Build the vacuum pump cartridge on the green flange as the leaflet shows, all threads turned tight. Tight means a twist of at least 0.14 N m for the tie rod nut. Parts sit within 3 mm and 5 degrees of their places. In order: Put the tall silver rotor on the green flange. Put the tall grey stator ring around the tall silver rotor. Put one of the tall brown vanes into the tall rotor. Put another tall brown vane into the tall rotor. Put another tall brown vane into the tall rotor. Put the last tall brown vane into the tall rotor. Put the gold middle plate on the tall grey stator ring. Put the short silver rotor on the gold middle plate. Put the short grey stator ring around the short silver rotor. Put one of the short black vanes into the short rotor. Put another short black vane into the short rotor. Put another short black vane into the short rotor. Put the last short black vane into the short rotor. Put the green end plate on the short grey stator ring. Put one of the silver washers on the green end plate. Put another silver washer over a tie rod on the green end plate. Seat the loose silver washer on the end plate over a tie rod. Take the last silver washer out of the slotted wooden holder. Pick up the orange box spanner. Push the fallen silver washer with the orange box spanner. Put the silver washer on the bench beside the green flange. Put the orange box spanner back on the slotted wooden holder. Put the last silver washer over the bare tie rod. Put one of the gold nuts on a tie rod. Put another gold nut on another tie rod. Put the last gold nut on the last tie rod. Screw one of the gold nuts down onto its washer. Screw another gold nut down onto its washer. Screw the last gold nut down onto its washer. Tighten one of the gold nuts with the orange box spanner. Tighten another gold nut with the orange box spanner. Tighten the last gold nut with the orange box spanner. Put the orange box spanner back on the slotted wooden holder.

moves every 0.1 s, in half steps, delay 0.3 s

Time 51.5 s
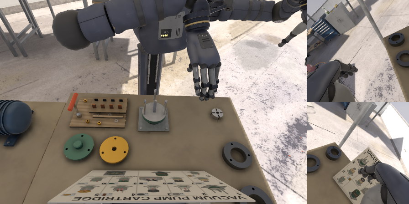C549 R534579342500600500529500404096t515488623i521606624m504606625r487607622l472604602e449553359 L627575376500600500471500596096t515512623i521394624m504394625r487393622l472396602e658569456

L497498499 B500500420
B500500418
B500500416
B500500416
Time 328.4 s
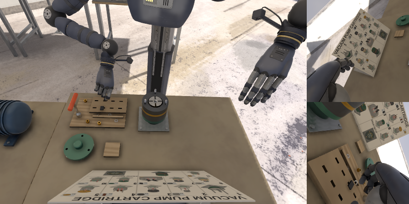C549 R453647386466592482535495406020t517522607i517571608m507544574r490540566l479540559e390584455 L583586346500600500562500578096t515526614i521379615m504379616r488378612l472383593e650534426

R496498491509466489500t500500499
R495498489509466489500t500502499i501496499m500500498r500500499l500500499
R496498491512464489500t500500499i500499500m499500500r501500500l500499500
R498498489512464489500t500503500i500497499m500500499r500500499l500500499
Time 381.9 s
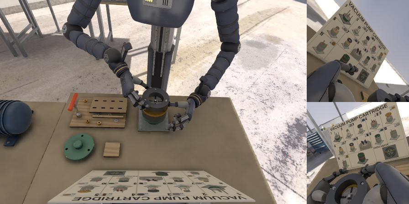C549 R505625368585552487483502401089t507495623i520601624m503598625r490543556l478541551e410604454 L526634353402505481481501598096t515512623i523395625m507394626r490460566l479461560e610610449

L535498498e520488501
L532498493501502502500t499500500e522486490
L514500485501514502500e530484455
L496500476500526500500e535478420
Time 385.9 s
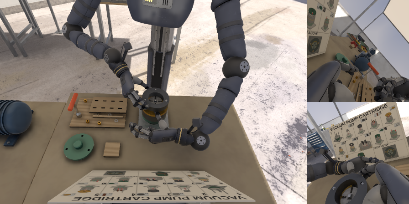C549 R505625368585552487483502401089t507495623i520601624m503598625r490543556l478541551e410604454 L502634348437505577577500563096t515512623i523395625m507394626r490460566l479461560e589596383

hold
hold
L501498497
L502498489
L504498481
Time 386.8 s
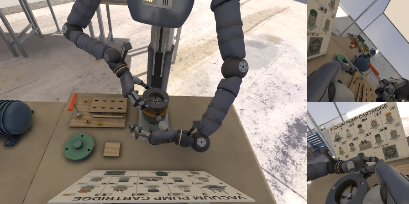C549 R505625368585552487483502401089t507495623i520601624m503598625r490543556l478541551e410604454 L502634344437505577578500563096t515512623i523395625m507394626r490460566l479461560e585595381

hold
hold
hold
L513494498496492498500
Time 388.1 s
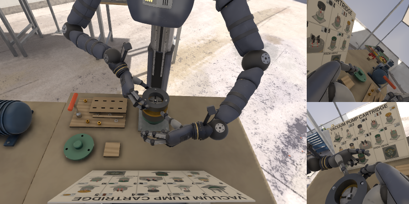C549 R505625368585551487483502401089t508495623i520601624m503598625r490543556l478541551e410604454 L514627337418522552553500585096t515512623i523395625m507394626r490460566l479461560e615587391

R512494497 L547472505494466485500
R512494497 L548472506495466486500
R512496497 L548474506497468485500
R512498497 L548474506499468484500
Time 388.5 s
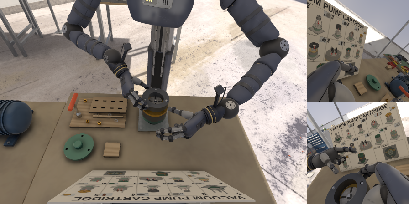C549 R505625368585551486484501401090t508495624i521601625m504598625r490543556l478541551e410604454 L523621337411535528530500595096t515512623i523395625m507394626r490460566l479461560e629577399

R512500497 L548474506499466484500e535446522
R512502497t506549496 L546476507500466483500e528456524
R512502497 L544476509502468482500e522458519
R512500497 L545474506500472483500e519456514
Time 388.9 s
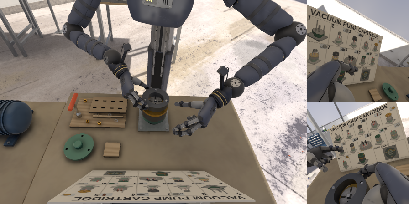C549 R505626368585551486484501401090t510495624i522601625m505598625r490543556l478541551e410604454 L534614338412548501502500600096t515512623i523395625m507394626r490460566l479461560e639565404

R512502497 L544476504503492479500
R512504497 L543474500504514473500
R512500497 L540474499502522474500
R512500497 L539476500500524476500
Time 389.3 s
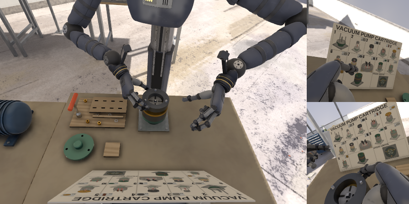C549 R505627368585551486484501401090t509495624i521601625m505598625r490543556l478541551e410605454 L543610339420558487483500599096t515512623i523395625m507394626r490460566l479461560e643554408

R511498498 L540474502501524473500
R511498498 L541472504501526473500
R511496498 L539474505498526472500
R511496498 L538474506496526473500
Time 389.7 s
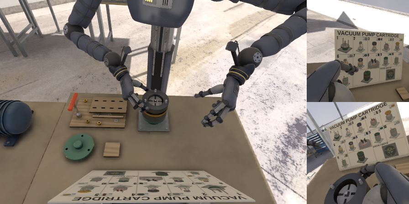C549 R505629368585551486484501401089t508495623i521601625m505598625r490543556l478541551e410605455 L553604340434575500501500600096t515512623i523395625m507394626r490460566l479461560e646544411

R511496498 L537474509496528473500
L537474509494528473500
R511494498 L539474507492526474500
R511494498 L539474507492526474500
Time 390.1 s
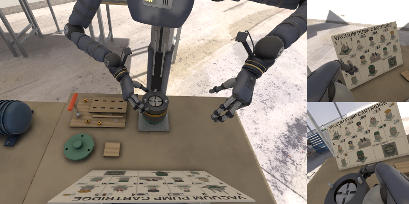C549 R505630368585551486484501401089t509495623i521601625m504598625r490543556l478541551e411605455 L562598342452587510521500598096t515512623i523395625m507394626r490460566l479461560e647541415

R511494498 L539474507491526472500
R511494498 L539474507489526473500
R511494498 L539476507488524475500
R511496498 L539478507487524477500
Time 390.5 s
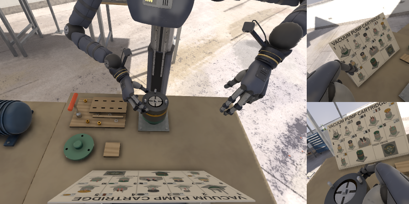C549 R505631368585551486484501401089t508495623i521601625m504598625r490543556l478541551e411606455 L569594343471595512538500593096t515512623i523395625m507394626r490460566l479461560e648538418

L534480508487522480500
R511494498 L529482507489518483500
R511494498t505550496 L523486506491514487500
R511494498 L519490504494510492500
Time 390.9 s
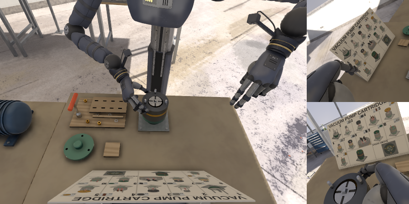C549 R505632368585551487484501401089t509495624i521601625m504598625r490543556l478541551e411605455 L579588345493600505556500583096t515512623i523395625m507394626r490460566l479461560e649536423

L513496501497506495500
hold
hold
hold
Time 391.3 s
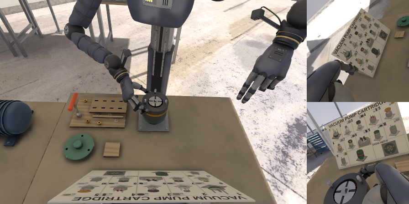C549 R505632368585551487484501401089t509495624i521601625m504598625r490543556l478541551e411605455 L583585346500600500562500578096t515512623i523395625m507394626r490460566l479461560e650535425

hold
hold
L502502499
hold
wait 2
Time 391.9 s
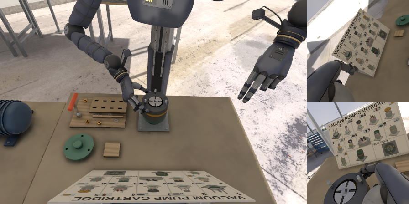C549 R505632368585551487484501401089t509495624i521601625m504598625r490543556l478541551e411605455 L583585346500600500562500578096t515512623i523395625m507394626r490460566l479461560e650535425

hold
hold
hold
hold
hold
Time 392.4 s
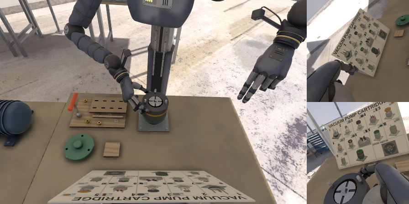C549 R505632368585551487484501401089t509495624i521601625m504598625r490543556l478541551e411605455 L583586346500600500562500578096t515512623i523395625m507394626r490460566l479461560e650535425

hold
hold
hold
Rt504550496
hold
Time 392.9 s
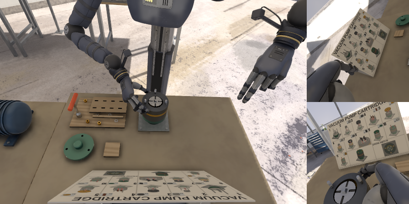C549 R505632368585551487484501401089t509495624i521601625m504598625r490543556l478541551e411605455 L583586346500600500562500578096t515512623i523395625m507394626r490460566l479461560e650535425

hold
hold
hold
hold
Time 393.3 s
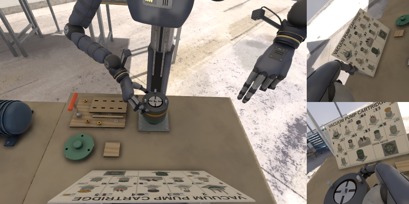C549 R505632368585551487484501401089t509495623i521601625m504598625r490543556l478541551e411605455 L583586346500600500562500578096t515512623i523395625m507394626r490460566l479461560e650535425

hold
R511496498
hold
hold
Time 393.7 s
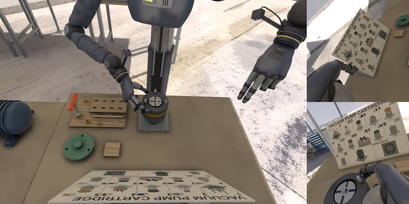C549 R505632368585551487484501401089t509495623i521601625m504598625r490543556l478541551e411605455 L583586346500600500562500578096t515512623i523395625m507394626r490460566l479461560e650535425

hold
hold
hold
hold
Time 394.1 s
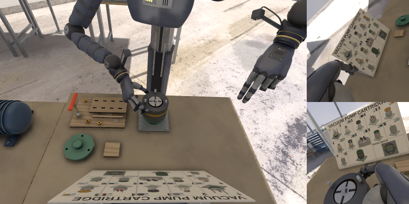C549 R505632368585550487484501401089t509495623i521601625m504598625r490543556l478541551e411605455 L583586346500600500562500578096t515512623i523395625m507394626r490460566l479461560e650535425

hold
hold
hold
hold
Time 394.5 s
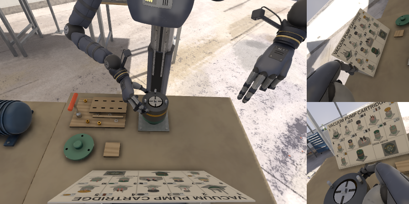C549 R505632368585550487484501401089t509495623i521601625m504598625r490543556l478541551e411605455 L583586346500600500562500578096t515512623i523395625m507394626r490460566l479461560e650535425

hold
hold
hold
hold
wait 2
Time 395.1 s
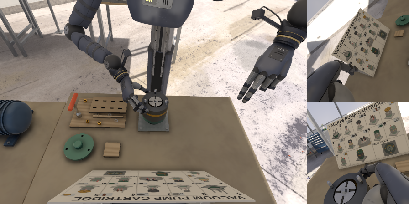C549 R505632368585550487484501401089t509495623i521601625m504598625r490543556l478541551e411605455 L583586346500600500562500578096t515512623i523395625m507394626r490460566l479461560e650535425

hold
R508498497t502535500i501481502m501485499
R506498498t500510501i500495501m500496500
R504500499t500499500i500501500m500501500
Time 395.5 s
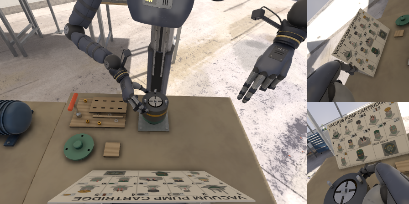C549 R505632368585550487484501401089t509495623i521601625m504598625r490543556l478541551e411605455 L583585346500600500562500578096t515512623i523395625m507394626r490460566l479461560e650535425

R503500501t500498500i500502500m500502500
Rt500498500i500503500m500503500
R500500500t500498500i500503500m500505501
R496500501t504496499i501503499m501506500r500499502l501498503 L500500500
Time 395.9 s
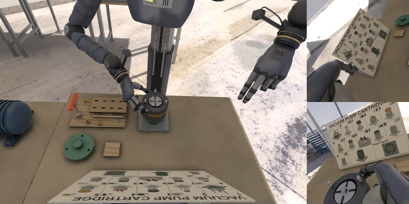C549 R505632368586550487484500401095t509492623i521603624m504600625r490543556l478541551e411605455 L583586346500600500562500578096t515512623i523395625m507394626r490460566l479461560e650535425

R491498501t505497500i502501500m502504500r500498506l501498505
R478492503r500498504l500499504
R466486504t503500501i502501500r500498506l500500502e467472501
R468478502500500507500r500499505l500500502
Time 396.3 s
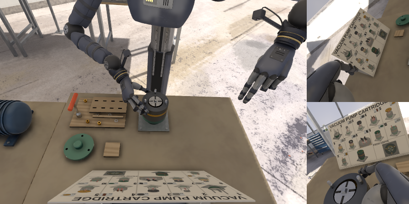C549 R505631368586550487485500401096t512488623i522605625m505606626r490542558l479540554e410605455 L583586346500600500562500578096t515512623i523395625m507394626r490460566l479461560e650535425

R476472497503498515500
R486464493504496524500r500500502
R492458488504494531500r500500501l501500502
R495454486504494534500
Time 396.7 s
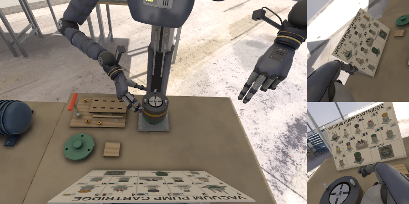C549 R498627369583555488485500401096t515488623i524606624m506606626r490540565l478539557e403599454 L583586346500600500562500578096t515512623i523395625m507394626r490460566l479461560e650535425

R495454486504492534500
R495456489504494531500l500500501
R496462491503494529500e500468440
R497470492501496523500
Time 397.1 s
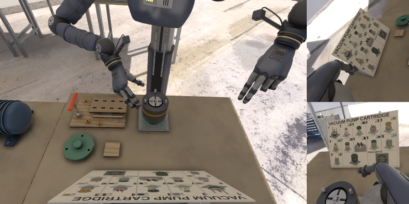C549 R496618366568573493490500400096t515488623i524606624m506606626r490540566l479539559e400592441 L583586345500600500562500578096t515512623i523395625m507394626r490460566l479461560e650535425

R497478492501498516500
hold
R500496500
hold
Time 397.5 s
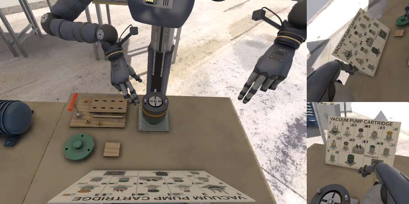C549 R495612364554584496493500400096t515488623i524606624m506606626r490540566l479539559e401587431 L583586345500600500562500578096t515512623i523395625m507394626r490460566l479461560e650535425

hold
R517504493501498509500
R536508482501496516500
R555508475501494523500
R567512471500492529500
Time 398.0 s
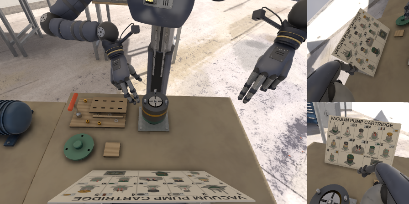C549 R495612364552585496493500400096t515488623i524606624m506606626r490540566l479539559e403587428 L583586346500600500562500578096t515512623i523395625m507394626r490460566l479461560e650535425

R574512469500492532500e587492414
R571514469500494532500e591484421
R558516475499496527500
R541522482499496520500
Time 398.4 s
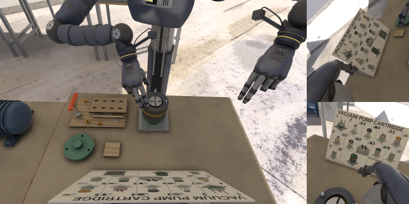C549 R509615358533594500499500400096t515488623i524606624m506606626r490540566l479539559e419587412 L583586345500600500562500578096t515512623i523395625m507394626r490460566l479461560e650535425

R525530488501496512500
R516534492
R508532494
R503528498
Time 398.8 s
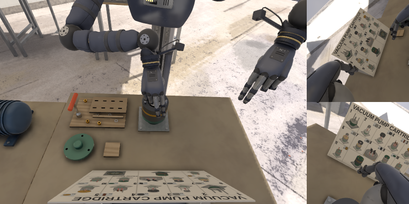C549 R518619354518598501502500400096t515488623i524606624m506606626r490540566l479539559e433586403 L583586345500600500562500578096t515512623i523395625m507394626r490460566l479461560e650535425

R502516499
hold
R500500500
hold
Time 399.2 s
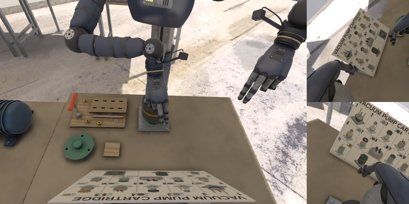C549 R520626353517599501503501400096t515488623i524606624m506606626r490540566l479539559e434588404 L583586345500600500562500578096t515512623i523395625m507394626r490460566l479461560e650535425

R498500501
R498504504
R498508504
R498508501
R498506501
